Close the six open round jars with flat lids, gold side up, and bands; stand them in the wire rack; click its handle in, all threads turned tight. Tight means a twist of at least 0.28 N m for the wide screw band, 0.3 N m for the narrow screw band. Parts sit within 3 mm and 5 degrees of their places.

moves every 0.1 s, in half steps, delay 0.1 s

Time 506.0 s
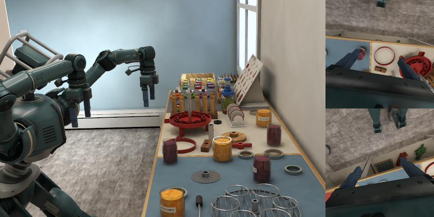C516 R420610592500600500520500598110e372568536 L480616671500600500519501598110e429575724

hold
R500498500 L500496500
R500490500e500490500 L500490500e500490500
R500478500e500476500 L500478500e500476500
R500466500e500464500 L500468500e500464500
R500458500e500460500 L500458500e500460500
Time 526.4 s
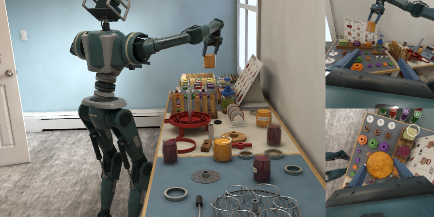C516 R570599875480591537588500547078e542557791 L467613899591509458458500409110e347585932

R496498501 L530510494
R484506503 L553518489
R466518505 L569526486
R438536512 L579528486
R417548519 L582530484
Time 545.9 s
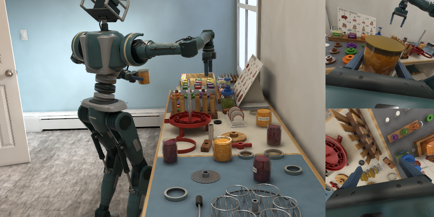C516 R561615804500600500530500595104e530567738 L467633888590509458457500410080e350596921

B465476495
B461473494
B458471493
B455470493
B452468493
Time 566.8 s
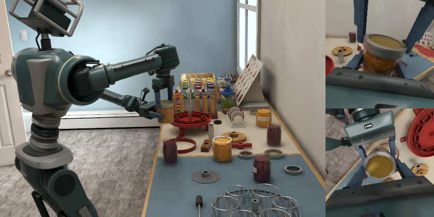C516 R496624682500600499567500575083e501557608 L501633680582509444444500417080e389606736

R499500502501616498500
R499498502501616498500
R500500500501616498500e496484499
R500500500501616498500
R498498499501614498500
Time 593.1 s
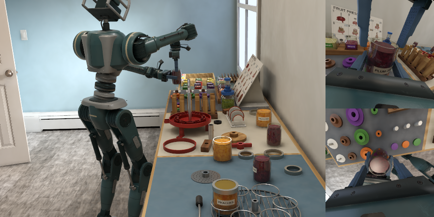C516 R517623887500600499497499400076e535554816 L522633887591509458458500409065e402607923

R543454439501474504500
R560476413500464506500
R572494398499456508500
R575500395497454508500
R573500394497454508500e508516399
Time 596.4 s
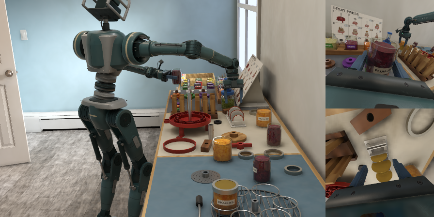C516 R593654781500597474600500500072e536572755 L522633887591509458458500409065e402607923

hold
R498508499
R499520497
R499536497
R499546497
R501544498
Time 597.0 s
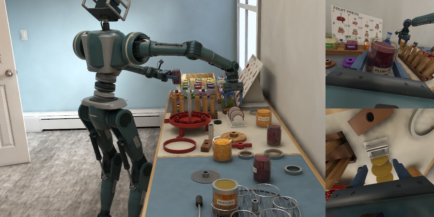C516 R592659781500597474600500500072e537573756 L522633887591509458458500409065e402607923

R501536498
R500526500
R498518499
R500512500
R500508500
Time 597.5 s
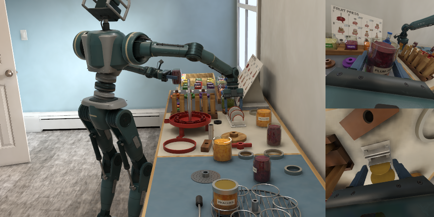C516 R592667780500597474600500500072e538575760 L522633887591509458458500409065e402607923

hold
hold
R500500500500500500484
hold
hold
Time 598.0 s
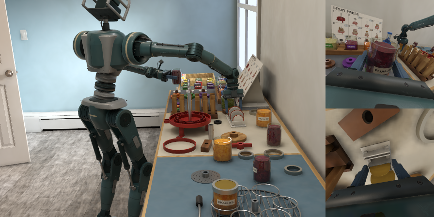C516 R593668780500597474600500500063e538576760 L522633887591509458458500409065e402607923

hold
hold
R500500500500500500495
hold
hold
R498488499
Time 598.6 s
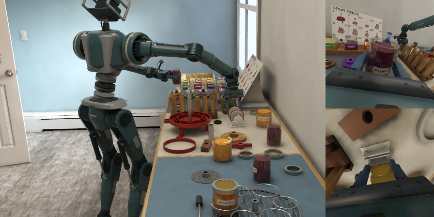C516 R593668780500597474600500500059e538576760 L522633887591509458458500409065e402607923

R498472499
R500450500
R499434504502500501500
R491424518511496500500
R483422536523490500500
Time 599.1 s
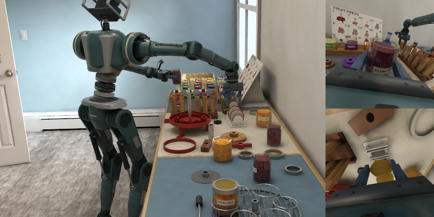C516 R592656781500597475600500500059e537573756 L522633887591509458458500409065e402607923

R471418564541484504500
R461414586555478507500
R455414598561476509500
R451416603560476511500
R444424605559476512500
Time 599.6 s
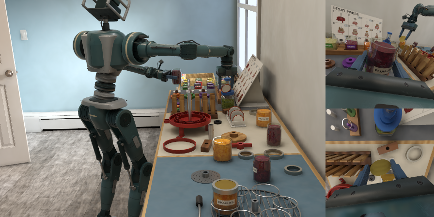C516 R583634801497598518598500518059e530571743 L522633887591509458458500409065e402607923

R435432606556476516500
R426444607552478516500
R421454608547480517500
R416466606541482517500
R414474605538484518500
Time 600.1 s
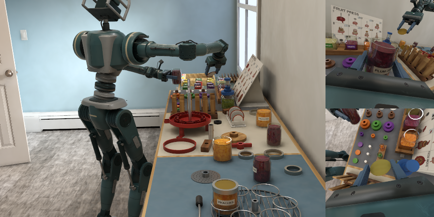C516 R565618829477579558593500537059e528571741 L522633887591509458458500409065e402607923

R412480605536486517500
R413482603534486516500e520492533 Le502500501
R411484602534486518500
R413482601534486518500
R412488598529486519500
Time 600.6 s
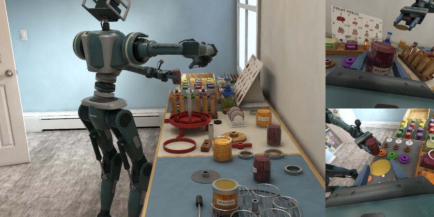C516 R541613857457552574587500550059e533570748 L522633887591509458458500409065e402607923

R418488594527486518500
R431498580521490514500
R447508566514494509500
R455516556508498507500
R461520550505500504500e512512549
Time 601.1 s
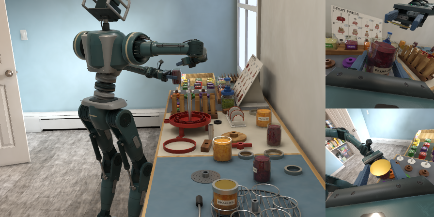C516 R523611878445531577581500558059e540572764 L522633887591509458458500409065e402607923

R468522542e510504544
R475522534e507504534
R483516524e504508525
R488510515
R494504506
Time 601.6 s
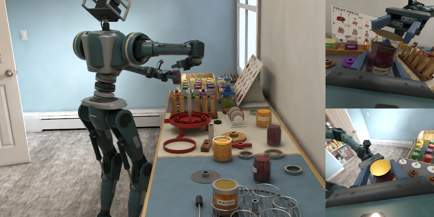C516 R516616887445529578582500558059e542574774 L522633887591509458458500409065e402607924

hold
hold
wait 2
R501502498499498502500
R503504499499498504500
R500508500500500506500
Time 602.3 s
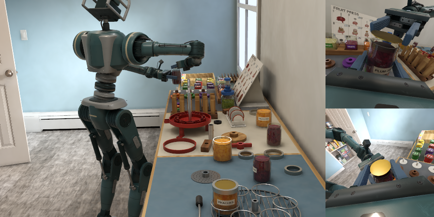C516 R516617888444529577581501558059e542575775 L522633887591509458458500409065e402607923

R500508500
R501508498
hold
R500502500
hold
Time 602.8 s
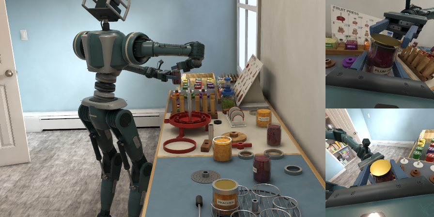C516 R516619888443528578581503558059e542576775 L522633887591509458458500409065e402607923

hold
R500502500498500499513
hold
R500500500500500500500
hold
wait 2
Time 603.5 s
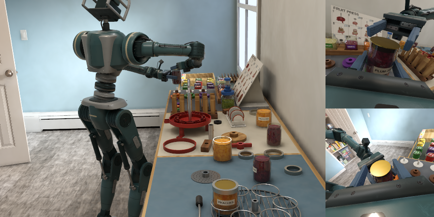C516 R516619888443528578581503558072e542576775 L522633887591509458458500409065e402607923

R503488492
R510476484498498499514
R528468470487492489500
R546470459474486478500
R565484455460478464500
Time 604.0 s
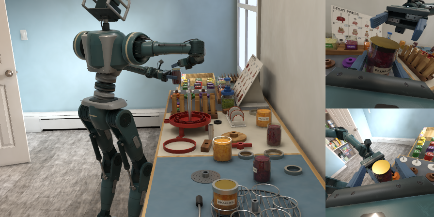C516 R520614883442536573579502561086e542572773 L522633887591509458458500409065e402607923

R574504454449472452500 L497498501
R582510455444470442500e497424556 L489498502
R585510452445470438500 L473498505
R587506452451470436500e493446557 L448498509
R587504452452470437500e491460550 L430498513
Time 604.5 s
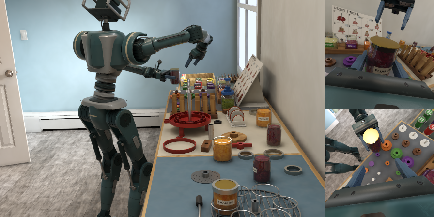C516 R541615871458585533562501578086e541555781 L518633887591509459458500409065e399607924

R580502460461474442500e493476538 L420496516
R569500467469478449500e494482528 L418498516
R549500477480484461500e496486518 L418498516
R528500487487490476500e497494508 L416496515
R513500494493494489500e501502504 L416498515
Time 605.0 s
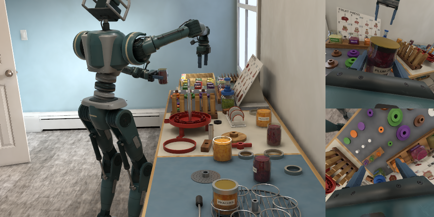C516 R559615862497600502546500589086e539548790 L497633892591509459459500409065e379605929

L416498515
L418498516
L419498514
L428498513
L441498511
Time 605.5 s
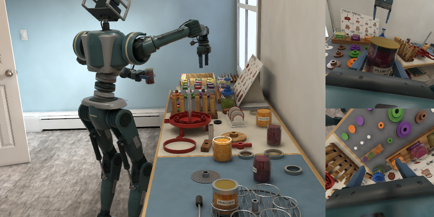C516 R560615862500600500545500589086e540548790 L475633896591509459458500409065e358600928

L459498507
L475500504
L489500502
L497498501500498500500
hold
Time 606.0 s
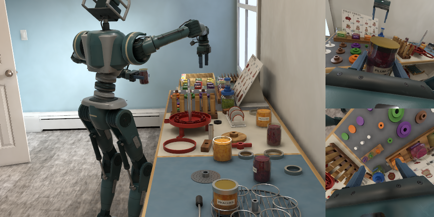C516 R560615862500600500545500589086e540548790 L467633897591509458458500409065e349597927

hold
hold
B498498500
B493495500
B488492500
R499500496 B483489499
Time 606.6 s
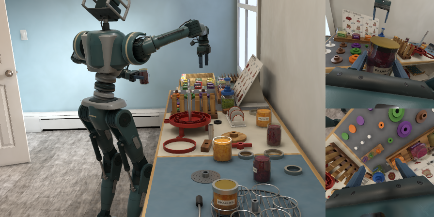C516 R560615861500600500545501589086e540548789 L467633896591509459459500409065e349597925

B478485499
B473481499
B469478500
B465476499
B461473499
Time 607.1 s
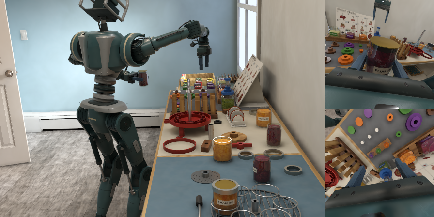C516 R558615845500600500545500589086e538548774 L466633881591509459459500409065e348597910

B457471499
B454468499
B451466498
B448465498
B446464499
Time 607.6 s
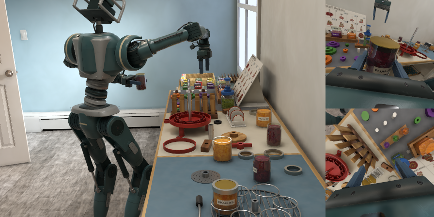C516 R556615816500600500545500589086e536548745 L464633853591509459458500409065e346597883

B445462499
B444461498
B442460498
B442460499
B442460499
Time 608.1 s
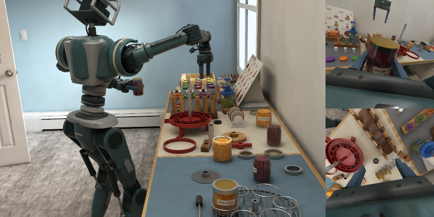C516 R553615779500600500546500589086e532548708 L461633817590509458458500409065e343597847

B442461498
B443461498
B445462498
B447463499
B449465499
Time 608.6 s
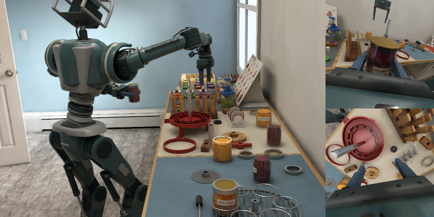C516 R549615741500600500546500589086e528548671 L457632779590509458457500410065e340597811

B451466499
B454468498
B457471499
B461474499
B465476499
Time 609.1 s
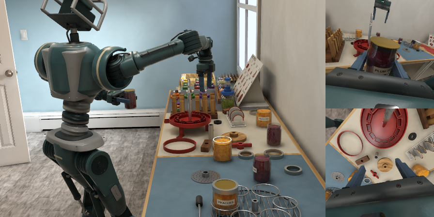C516 R547615710500600500547500588086e525548639 L455632748590509457457500410065e337597780

B470479499
B474482499
B479485499
B483488500
B488492500
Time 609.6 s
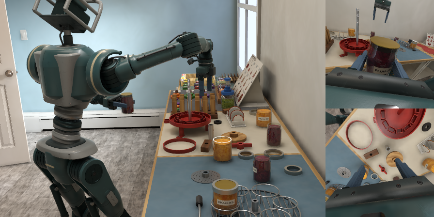C516 R545615690500600500547500588086e523548620 L453632729590509457457500410065e336597762

B493496500
hold
hold
hold
hold
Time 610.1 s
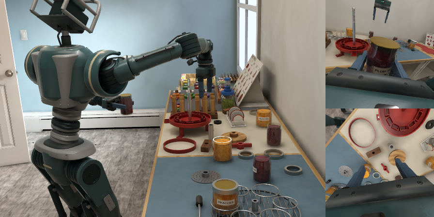C516 R544615687500600500547500588086e522548616 L452633725590509457457500410065e335597758

hold
R510508489 L512498496
R526516475 L528498493
R546530453 L553498487
R563542435 L571498485
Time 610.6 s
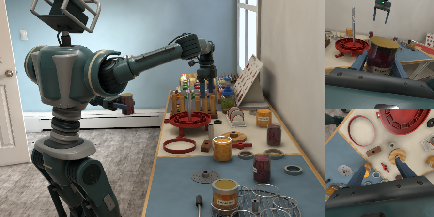C516 R546617684500600500547500588086e522549614 L455633724590509457456500410065e337598758

R573550426500498500500e508544458 L581498482
R575550425e505542462 L583500483
R574552424e504534472 L583500481
R571556425e503532480 L581498480
R566566428e502530488 L581498480
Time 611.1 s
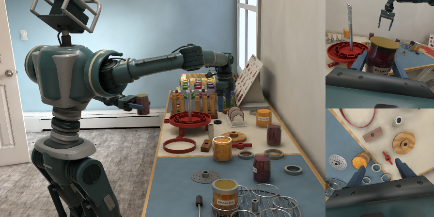C516 R565629666499600500546501589086e524559605 L476633720590509457456500410065e357605759

R560574432501498498500 L583498481
R551584440 L583498481
R540590446 L581498482
R527586459500498500500 L571500485
R516574472 L560500487
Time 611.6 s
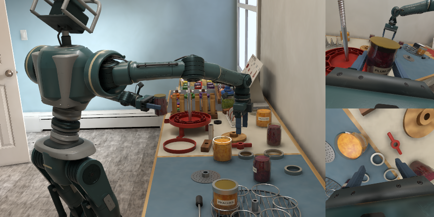C516 R579650648500600500545500589086e525569604 L498633714590509457456500410065e378608755

R508552484 L541498491
R501532490 L525498494
R499514496
hold
hold
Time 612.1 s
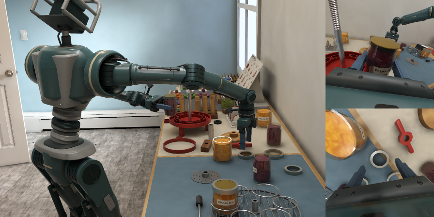C516 R582663643499600500545500589086e525576607 L508633712590509457457500410065e388608752

hold
L500498500500502500500
hold
hold
hold
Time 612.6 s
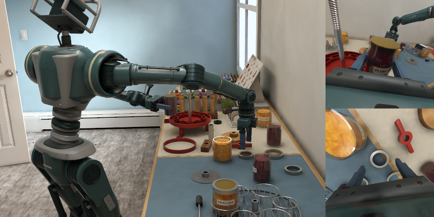C516 R582663644499600500545500589086e525576607 L508633712589509456456500410065e388607752

R500512500
R500528500
R500542500
R500546500
R498540499
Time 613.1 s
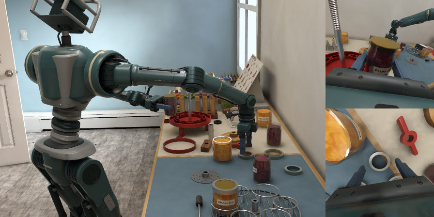C516 R582669643499600500545501589086e525579609 L508633712589509456456500410065e388607752

R500530500
R500518500501500498500
R500512500
hold
hold
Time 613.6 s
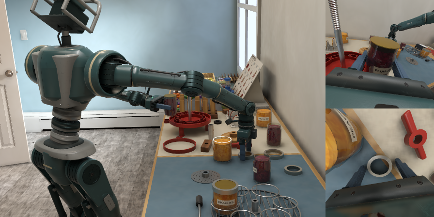C516 R582675643500600500545500590086e524583611 L508633712589509456456500410065e388607752

hold
R500500500500500500460
R500500500500500500460
R498500499500500500460
R498498499500500500460
R500498500500500500460
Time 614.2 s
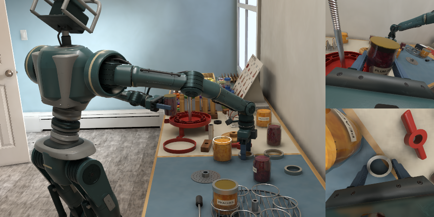C516 R582675644500600500545500590066e524583612 L508633712589509456456500410065e388607752

R500500500500500500490
R500492500500500500490
R500478500500500500490
R498452506500496500500
R495426515500492500500
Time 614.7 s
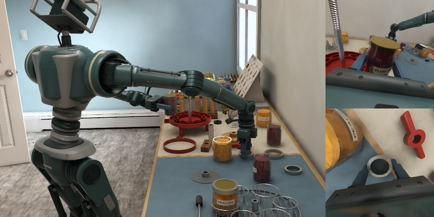C516 R582673643500600500545500590065e524582611 L508633712589509456456500410065e388607752

R494402528500486500500e505444485
R491390543499480502500e502442494
R488386553499474502500e499446504
R486386557500472500500
R484386556500470500500
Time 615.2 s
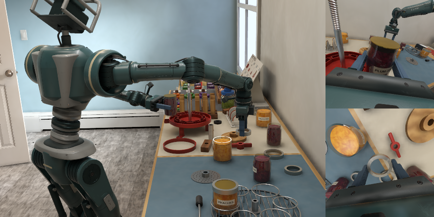C516 R580648652500600500531500595065e525568607 L508633712589509456456500410065e388607752

R481388559500470500500
R469396563500464500500
R450406569500456500500
R432422571499450502500e493460521
R415440572499446502500e491462518
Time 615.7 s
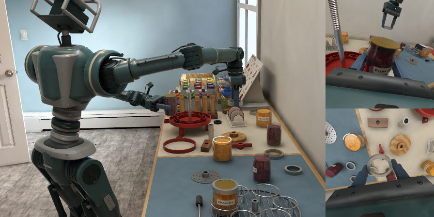C516 R573620669500600500499500600065e524557612 L508633712589509456456500410065e388607752

R403462570500442500500
R396482567500440500500
R390494565500438500500
R388500564499440502500
R388500564499440502500e492484540
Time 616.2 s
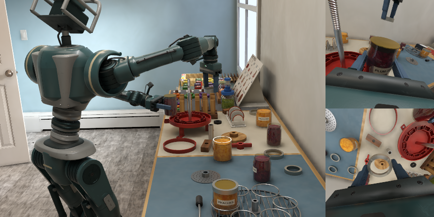C516 R547611687501600500447500585065e523551617 L508633712589509456456500410065e388607752

R388500564499440502500
R389500562502440501500
R389500561502442501500
R400502556500446500500
R415506548500454500500e482492557
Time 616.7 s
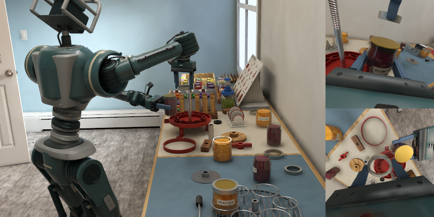C516 R518611704500600500411500545065e520548630 L508633712589509456456500410065e388607752

R439516536499466502500
R463522521502480501500
R481522510502490501500
R492516504
R497510501
